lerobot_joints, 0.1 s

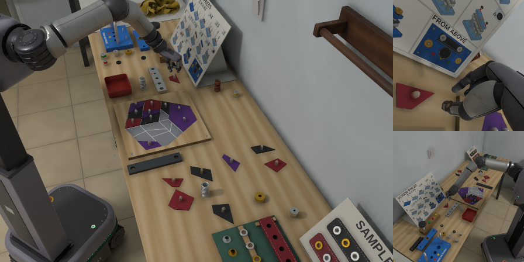R joints 107 21 20 72 91 52 -59, 586 -297 63, -1 -1 -100, 35 -93 0, 9, tips 12 24 105, 13 54 105, 6 37 62, -8 34 55. Torso joints 824. Base. Camera -548 -1106 1002, 62 39 -68, 52 -85 -1
{"j1.pos": 107.1, "j2.pos": 21.3, "j3.pos": 19.7, "j4.pos": 72.2, "j5.pos": 91.0, "j6.pos": 51.9, "j7.pos": -59.3, "grip.pos": 11, "thumb_x.pos": 12.2, "thumb_y.pos": 23.7, "thumb_z.pos": 104.8, "index_x.pos": 12.6, "index_y.pos": 54.2, "index_z.pos": 105.1, "middle_x.pos": 5.7, "middle_y.pos": 36.9, "middle_z.pos": 62.0, "ring_x.pos": -8.4, "ring_y.pos": 33.8, "ring_z.pos": 55.3, "t1.pos": 824.4, "forward.pos": 0.0, "left.pos": 0.0, "turn_left.pos": 0.0}

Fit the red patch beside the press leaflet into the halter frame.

{"j1.pos": 100.5, "j2.pos": 17.9, "j3.pos": 22.3, "j4.pos": 63.3, "j5.pos": 91.5, "j6.pos": 50.0, "j7.pos": -63.9, "grip.pos": 12, "thumb_x.pos": 12.3, "thumb_y.pos": 23.2, "thumb_z.pos": 104.9, "index_x.pos": 12.4, "index_y.pos": 54.2, "index_z.pos": 105.0, "middle_x.pos": 5.6, "middle_y.pos": 36.2, "middle_z.pos": 61.4, "ring_x.pos": -8.4, "ring_y.pos": 33.8, "ring_z.pos": 55.4, "t1.pos": 824.5, "forward.pos": 0.0, "left.pos": 0.0, "turn_left.pos": 0.0}
